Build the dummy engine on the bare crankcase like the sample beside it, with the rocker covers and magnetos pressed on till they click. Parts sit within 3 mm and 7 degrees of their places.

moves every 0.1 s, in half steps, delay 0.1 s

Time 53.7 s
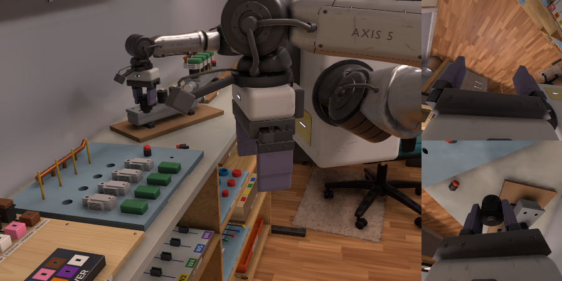C523 R443611608500600500409500543039e516569643 L513567378500600500484500599094e591532355

R538482599
R538480599
R540480600e555490511
R540482600
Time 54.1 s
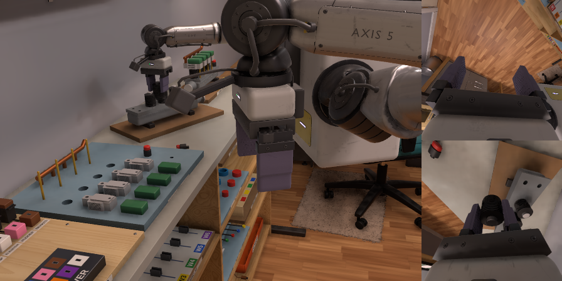C523 R451607631500600500409500542039e531565647 L513567378500600500484500599094e591532355

R538486599
R538488599
R540490600
R540496600
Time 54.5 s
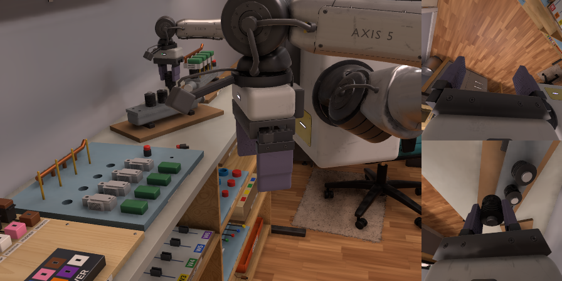C523 R461603655500600500409500542039e543563648 L513567378500600500484500599094e591532355

R538502597
R534520585e510504501
R526538568
R515550538
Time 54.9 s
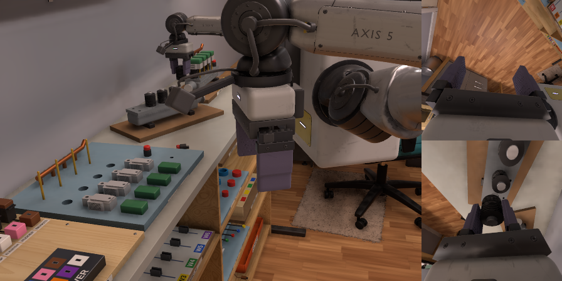C523 R468605674500600500410500543039e545562648 L513567378500600500484500599094e591532355

R506554515
R500542502
R498528500
hold
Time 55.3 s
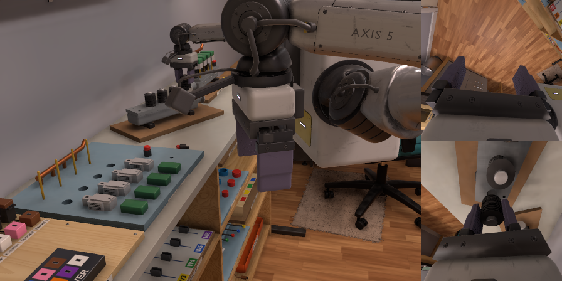C523 R470615679501600501409500543039e545563648 L513567378500600500484500599094e591532355

hold
R500500498
hold
hold
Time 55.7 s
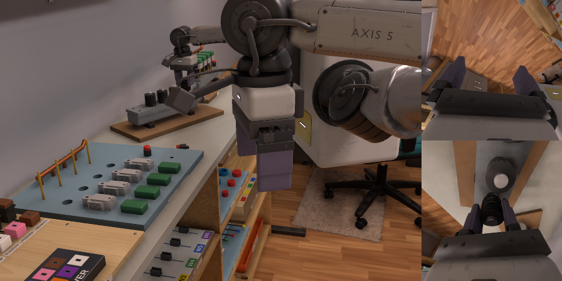C523 R470617679500600501409500543039e545563648 L513567378500600500484500599094e591532355

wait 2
R500502500
R500506500
R498510500
R498510500
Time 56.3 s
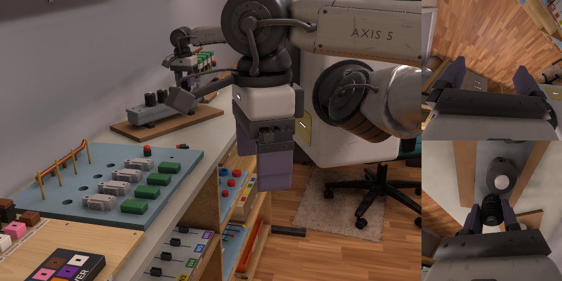C523 R470618679500600501410500543039e545563648 L513567378500600500484500599094e591532355

R498510500
R500510500
R500512500
R500512500
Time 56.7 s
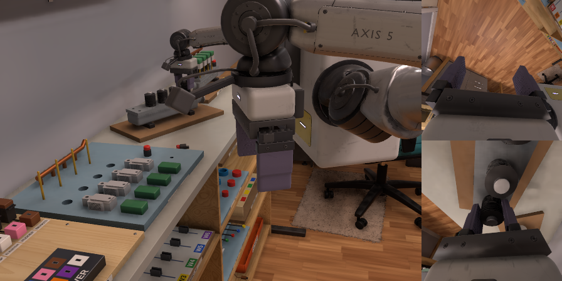C523 R470620679500600501410500543039e544563648 L513567378500600500484500599094e591532355

R500512498
R500510498
R500508500
hold
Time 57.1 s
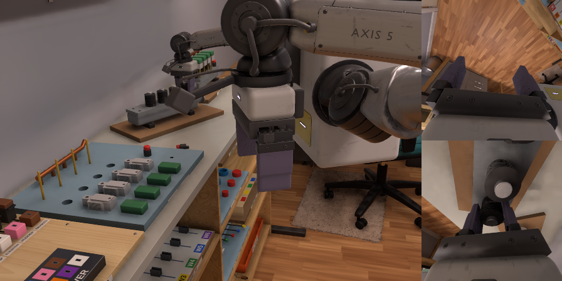C523 R470622679500600501410500543039e544563648 L513567378500600500484500599094e591532355

hold
R500500500
hold
hold
hold
R500500500500500500513
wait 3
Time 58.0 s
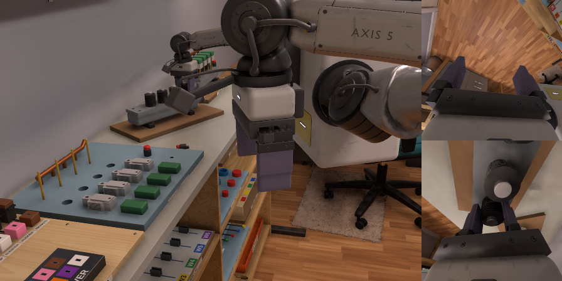C523 R470622679500600501410500543039e544563648 L513567378500600500484500599094e591532355

hold
hold
hold
R500492498
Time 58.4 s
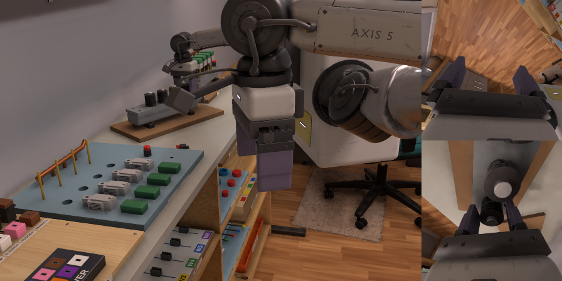C523 R470622679500600501410500543052e544563648 L513567378500600500484500599094e591532355

R500480498
R500460500
R498446500500500500478
R485454476500496500500
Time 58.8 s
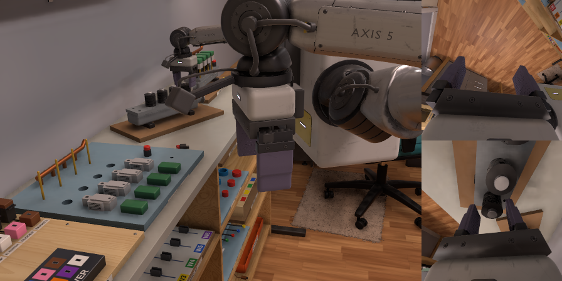C523 R470616679500600501410500543052e545563648 L513567378500600500484500599094e591532355

R468472446500494500500
R455488422498492500500
R447496411498490500500
R443500406500490500500
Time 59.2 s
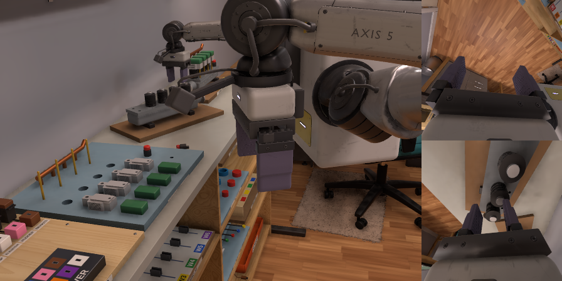C523 R462610666500600500408500538038e543562648 L513567378500600500484500599094e591532355

R445500406500492500500
R445502406500492500500
R445502406498492500500
R445504406498492500500
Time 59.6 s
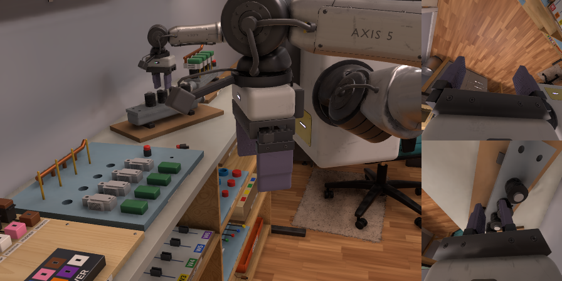C523 R450610645500600501405500532030e533565647 L513567378500600500484500599094e591532355

R445506408500492500500
R445508408500490500500
R445510406498490502500
R445510406500492502500e428514477
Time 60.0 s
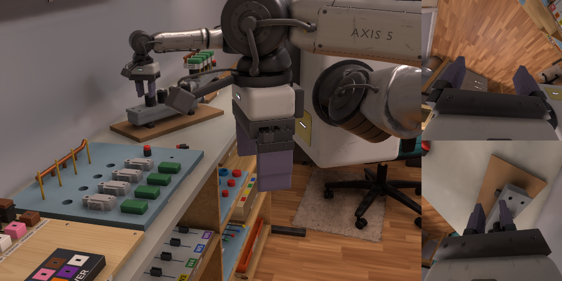C523 R438612625500600500403500525030e519569644 L513567378500600500484500599094e591532355

R445512406500492500500
R445510408500490500500
R445512408500490500500
R445510406500492500500
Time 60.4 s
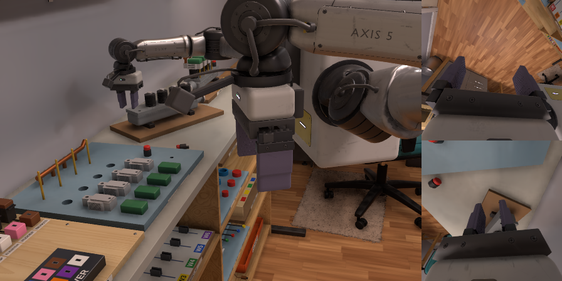C523 R426614604500600501402500518030e503572637 L513567378500600500484500599094e591532355

R445510406498492500500
R445510406498492502500
R445512408500492502500
R448510413500492500500
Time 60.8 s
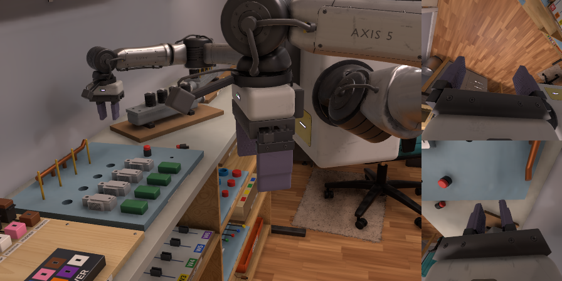C523 R414617583500600500401500512030e486576626 L513567378500600500484500599094e591532355

R454510420500492500500
R460508433500492500500e452502446
R468508446500494500500e463498455
R477504461
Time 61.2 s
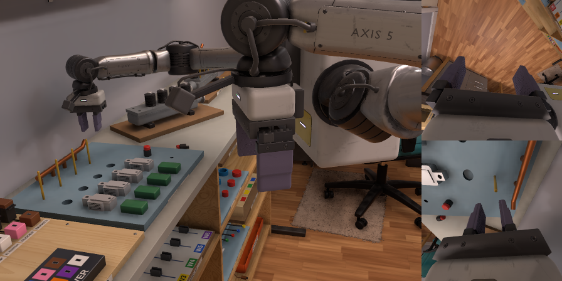C523 R404619567501600500400501507030e473578612 L513567378500600500484500599094e591532355

R487504476500498502500
R493502489
hold
hold
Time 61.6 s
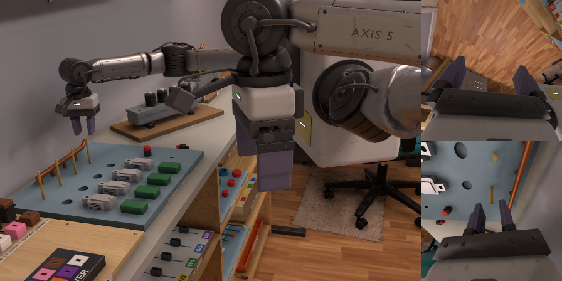C523 R402619562500600500400500505030e470578607 L513567378500600500484500599094e591532355

R500500500
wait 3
R500510500500500498492
R500524500
R502534500500498500500
R502538500
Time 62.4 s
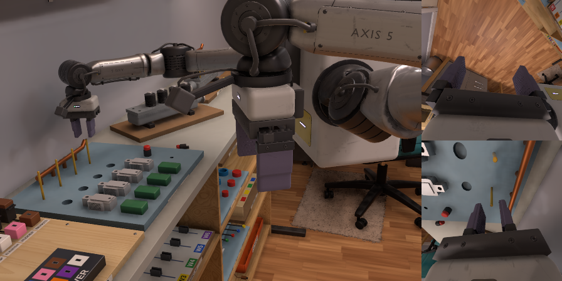C523 R402622562501600500400501505030e470579607 L513567378500600500484500599094e591532355

R500532500
R500522500
hold
R500502502
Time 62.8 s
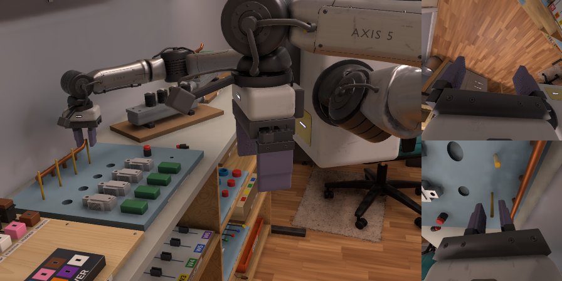C523 R402629562500600500400500504023e470582607 L513567378500600500484500599094e591532355

R498500500500500500478
hold
hold
hold
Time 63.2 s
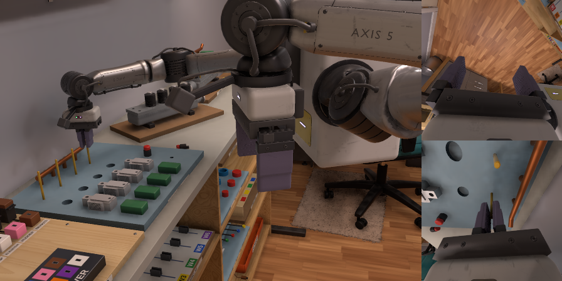C523 R402629562500600500400500504006e470582607 L513567378500600500484500599094e591532355

R500498500
R500486500
R502474502
R504464513
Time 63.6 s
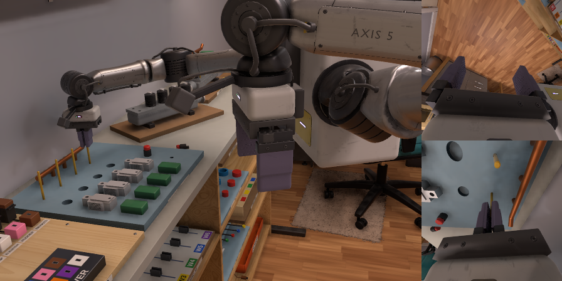C523 R402628562500600500400500504005e470582607 L513567378500600500484500599094e591532355

R509458527
R518462553
R527468578
R533470593
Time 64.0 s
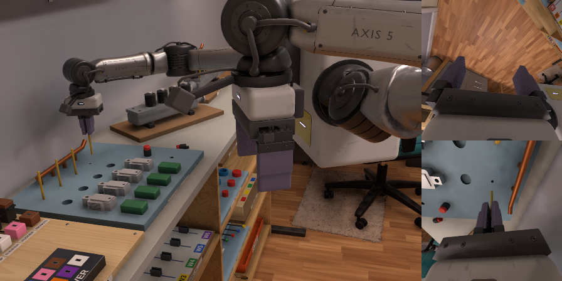C523 R404620568500600500400500504005e473578612 L513567378500600500484500599094e591532355

R534468597
R534468597
R532468595
R532468595
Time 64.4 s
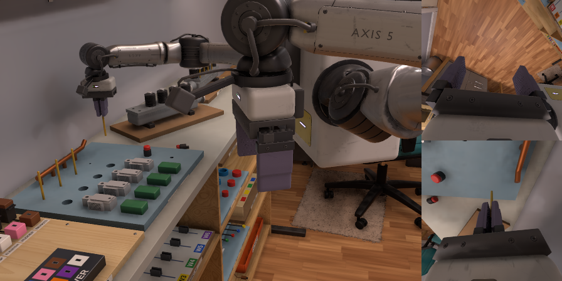C523 R411613589500600500400500504005e484575624 L513567378500600500484500599094e591532355

R534468597
R534468597
R532468597
R532468597
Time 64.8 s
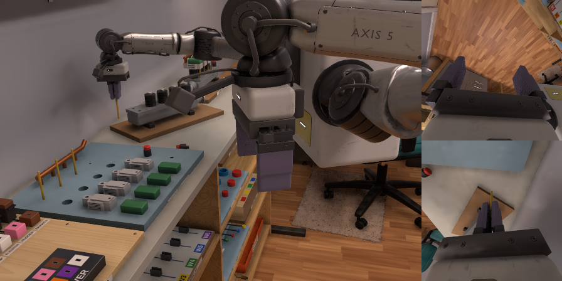C523 R418606610500600500400500504005e496571633 L513567378500600500484500599094e591532355

R532468597
R534468597
R532468595
R532470597
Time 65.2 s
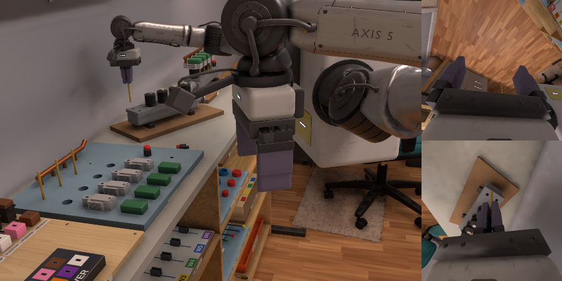C523 R425598632500600500400500504005e505569638 L513567378500600500484500599094e591532355

R532476595
R528502580
R521528559
R512548532
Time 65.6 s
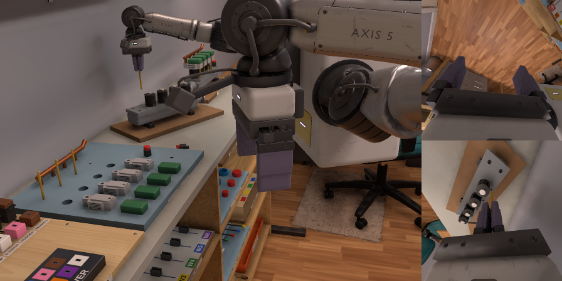C523 R432594652500600499400500504005e511567641 L513567378500600500484500599094e591532355

R503550510
R500540500
R500526500
R500512500
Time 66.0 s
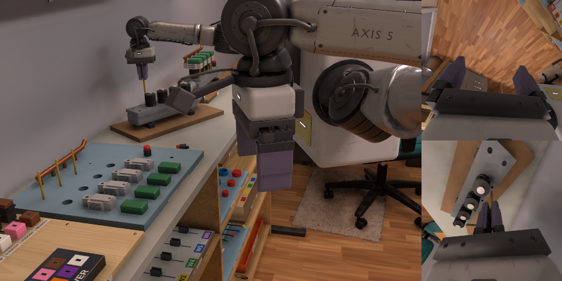C523 R434604656500600500400500504005e513569642 L513567378500600500484500599094e591532355

hold
hold
R500500500
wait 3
R500502500
R500508500
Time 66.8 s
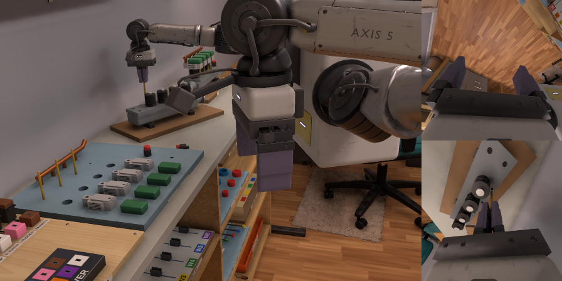C523 R434606656500600500400500504005e514569642 L513567378500600500484500599094e591532355

R500510500
R500510500
R498510502
R498510502
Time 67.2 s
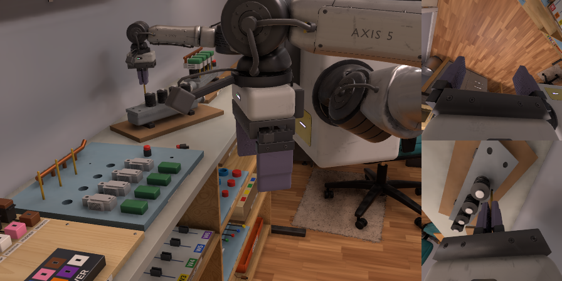C523 R434608656500600500400500504005e514569642 L513567378500600500484500599094e591532355

R500510500
R502512500
R500512500
R500510500
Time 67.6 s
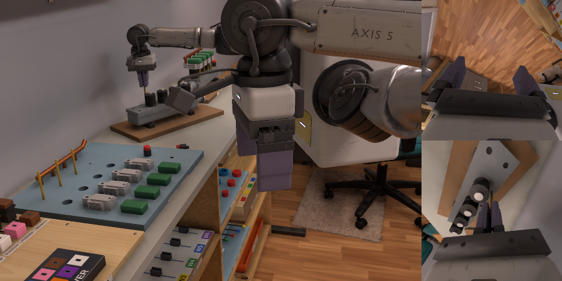C523 R434610656500600500400500504005e514570642 L513567378500600500484500599094e591532355

R500510500
R500510500
R500508500
hold
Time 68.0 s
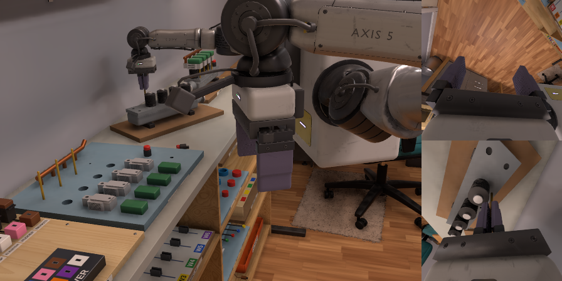C523 R434613656500600500400500505005e514570642 L513567378500600500484500599094e591532355

hold
R500502500500500500515
hold
hold
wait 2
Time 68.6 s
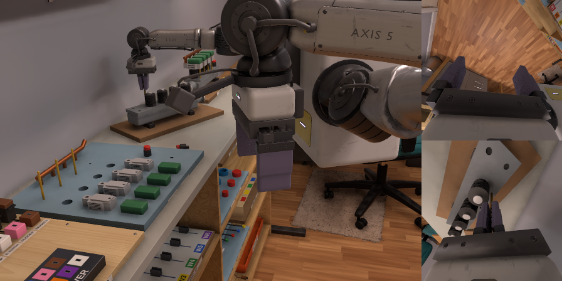C523 R433613656500600500400500504010e514570642 L513567378500600500484500599094e591532355

hold
hold
hold
R500492500
